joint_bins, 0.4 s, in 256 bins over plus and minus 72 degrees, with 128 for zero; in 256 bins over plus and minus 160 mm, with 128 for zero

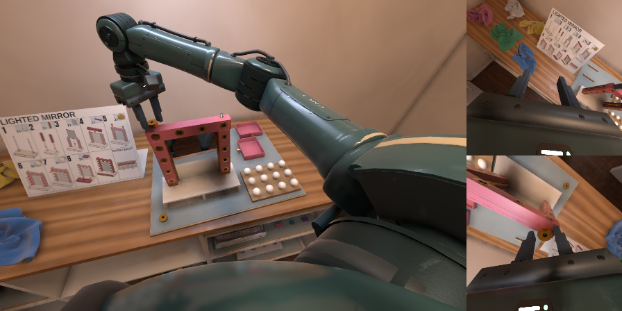R joints 90 15 -74 59 82 -104 19, 584 -110 323, 0 0 -100, -39 92 0, 37. L joints 87 58 -45 123 69 -107 57, 460 272 491, 70 6 -71, 9 -100 0, 54. Torso joints 439. Base. Head -35 44. Camera 97 -47 610, 59 -41 -70, -57 -82 0

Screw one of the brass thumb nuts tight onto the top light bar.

130 128 126 127 130 128 39 87 129 127 128 127 129 127 128 126 124 128 128 128 128 128
